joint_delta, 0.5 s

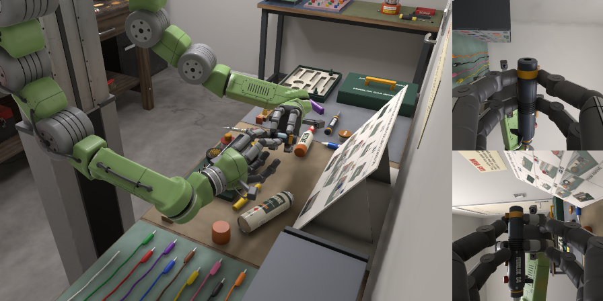R joints 0 -22 44 62 120 -80 108, 513 36 1050, 38 92 8, -3 10 -99, 43, tips 19 -31 146, 18 28 146, -18 29 146, -18 -29 146. L joints 17 -9 51 37 137 -119 120, 522 71 1070, 20 -97 14, -3 14 99, 15, tips 18 15 145, 18 -16 145, -18 -16 145, -18 15 145. Torso joints 809. Base. Camera 791 -670 1551, -41 72 -56, 87 49 1

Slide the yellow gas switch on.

R483478495513502519476509t500497501i500506501m500505501r500494501 L500499501500501499501485t500466479i501549460m501549461r501453467 B500500500
